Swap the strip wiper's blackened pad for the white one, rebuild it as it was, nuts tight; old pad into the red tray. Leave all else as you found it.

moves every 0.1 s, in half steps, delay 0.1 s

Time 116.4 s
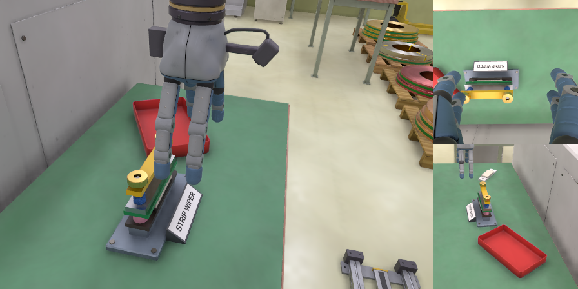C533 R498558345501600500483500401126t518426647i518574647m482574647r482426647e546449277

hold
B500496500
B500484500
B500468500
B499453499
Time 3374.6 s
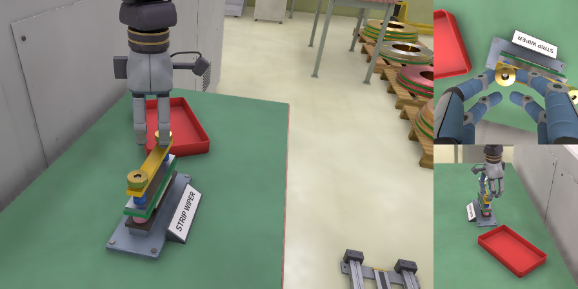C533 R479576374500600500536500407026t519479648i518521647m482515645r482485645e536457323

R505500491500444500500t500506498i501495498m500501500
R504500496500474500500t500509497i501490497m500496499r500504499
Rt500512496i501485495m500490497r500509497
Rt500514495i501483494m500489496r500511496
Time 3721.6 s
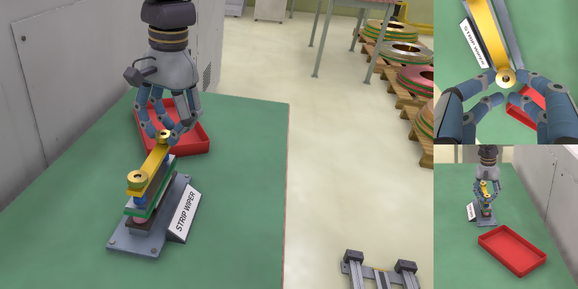C533 R485576380500600500405500530025t519480646i518521647m482511643r482489643e538457325

R482500502500382500500t500510497i501486495m500497499r500503499
R482498498502382502500t500511496i501484494m500496498r500504498
R481498496502382502500i501484495m500497499r500503499
R485500490502380500500i501486496m500499500r500501500
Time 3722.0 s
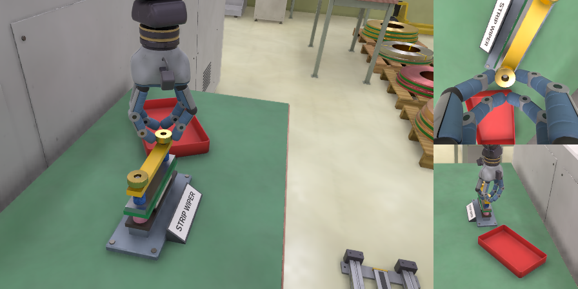C533 R481576379500600500413500451023t520480646i518519646m482507642r482493642e536458325

R485500490502380500500i501485495m500498500r500502500
R488500485500380500500i501485494m500498499
R490500485500382502500i501485494
R494500483500382502500t498511496i501486495m500499499r500500499
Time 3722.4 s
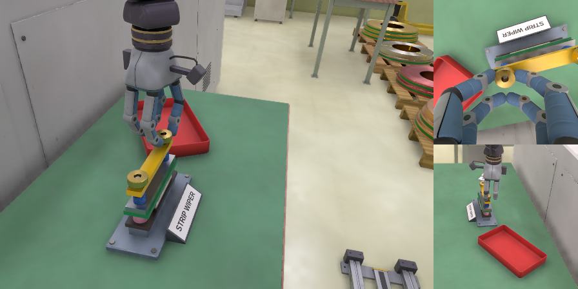C533 R479576377500600500468500405024t520480646i518519646m482507642r482493642e535458325

R502500482502380500500t498510497i501488496m500502501r500499500
R500500484502392500500t498511496i502486495m500499500r500500499
R502500486500414500500t499512496i502485495r500502500
R503500492500444500500i502484495m500498499r500502499
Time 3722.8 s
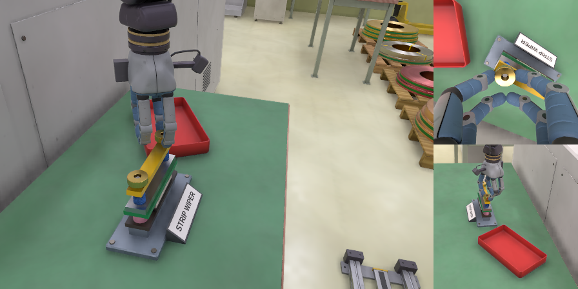C533 R479576374500600500548500412024t519480646i518520646m482507642r482492642e536457323

R502500496500474500500i502484495m500498499
Ri502485495m500499499
Rt500511496i501486495r500501500
Ri501486495m500501500r500500501
R500500500500502500500t500505498i501493498m500500501r500500501
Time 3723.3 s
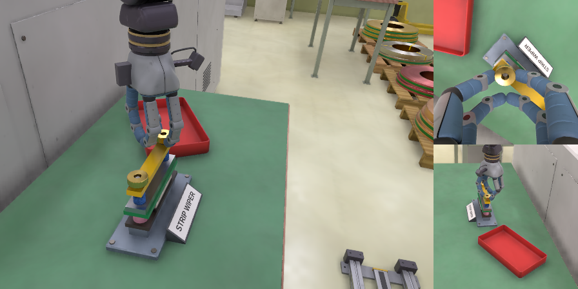C533 R480576373500600500558500418024t519480646i518520646m482507642r482493642e536457322

R500500500500508500500t499500500i500499500m500499500r500500499
R498500502500520500500i500501500m500499500r500500499
R496500504500534500500t500499500m500501499r500499499
R497500508500558500500i500501500
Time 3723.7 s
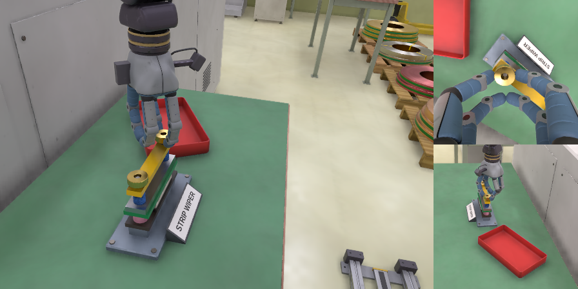C533 R479576374500600500546500411027t518478647i518521647m482507642r482492642e536457323

R497500512498588500500t500499500i500501500m500502500r500498500
R500500516498608500500t500496500i500505500m500506501r500494501
R500500518500614500500t500492499i500507499m500515503r500485503
R504500518500614500500t500493500i500506500m500516504r500484504
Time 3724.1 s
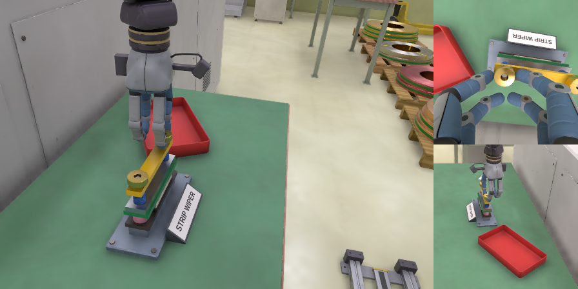C533 R479576376500600500489500401033t518475647i518524647m482511642r482489642e535458324

R508500515498616500500t500497500i500503500m500513503r500487503
R512500513498616500500t500502500m500508502r500492502
R514500513500616500500t500502500
R515502508500616500500
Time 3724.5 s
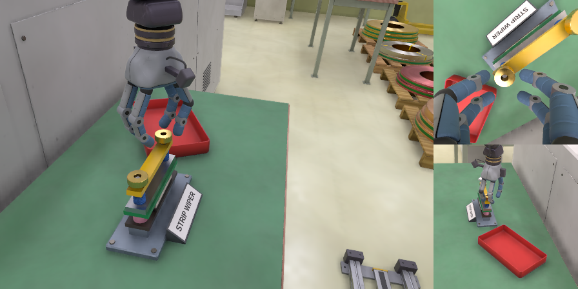C533 R481576380500600500415500447040t519471646i518528646m482526646r482474646e536458325

R517500506498616500500
R516500502498616498500m500501500
R518500500498614498500
R517502494500614500500
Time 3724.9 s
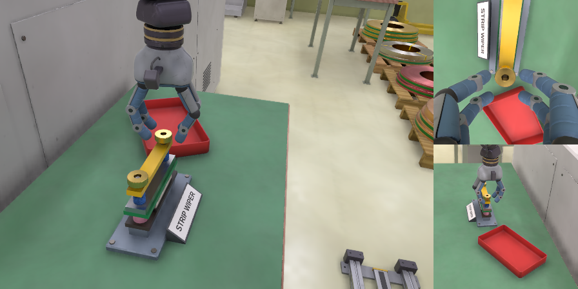C533 R484576380500600500401500516040t519472646i518528646m482527646r482473646e537458326

R515500492500616500500
R513500488500616500500
R511500487498616500500
R507500487498592500500
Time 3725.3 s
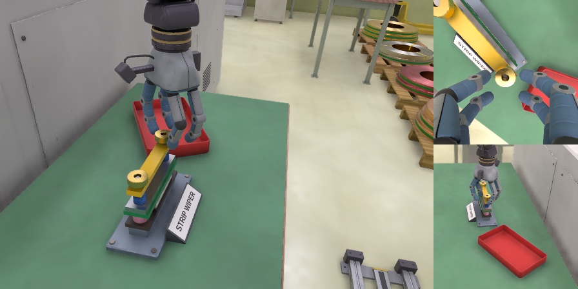C533 R487576378500600500443499582040t519472647i518528647m482528646r482473646e539456324

R503500494500548500500
R500500498500514500500
hold
R500500500
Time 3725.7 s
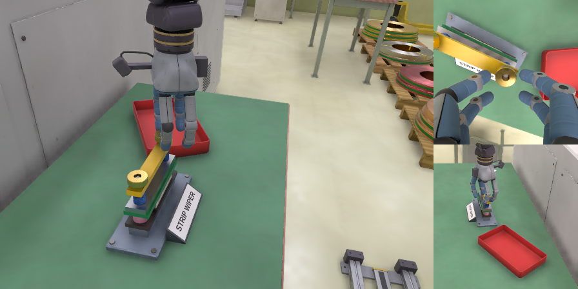C533 R487576377500600500472500596040t519472647i518528646m482528646r482473646e540456323

Rt500503500i500497500m500497500r500503500
Rt500507500i500495500m500494500r500504500
Rt500510500m500491500
Rt500505500i500495500m500496500r500504500
Rt500504500i500495500m500496500r500504500
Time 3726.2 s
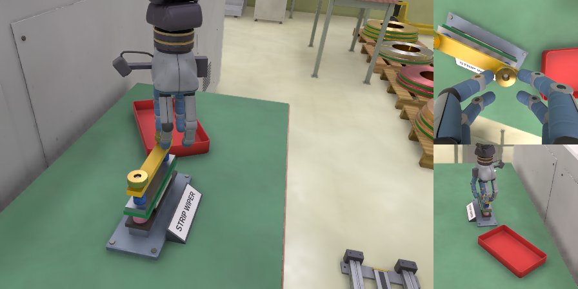C533 R488576377500600500471500596029t519479647i518524646m482522646r482476646e540456323

Rt500499500i500495500m500497500
Ri500501500r500504501
Rt500505499i500494498m500496499r500504499
Rt500510497i500488496m500491497r500509497
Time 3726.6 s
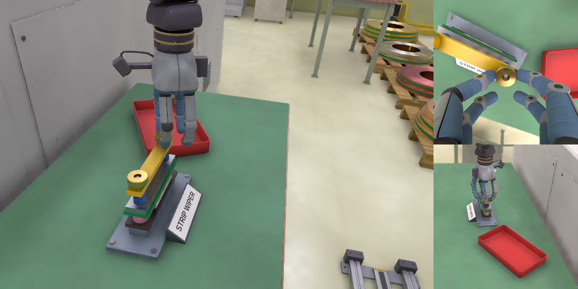C533 R488576377500600500471500596028t519478647i518523647m482518646r482480647e540455323

Rt500513495i500482493m500486494r500514494
R500500500500494500500
R498500502500486500500t500513496i500481494m500492497r500508497
R498500504500468500500
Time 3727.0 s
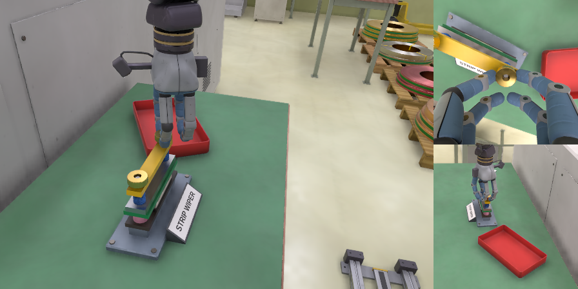C533 R488576377500600500470500595024t519481646i518521646m482507642r482492642e540456323

R497500508502450500500
R495500511502428500500t499511496i500484495m500499500r500501500
R491500511500410500500t499510497i500487496m500502501r500498501
R487500510500400500500t499508497i500490497m500505502r500495502
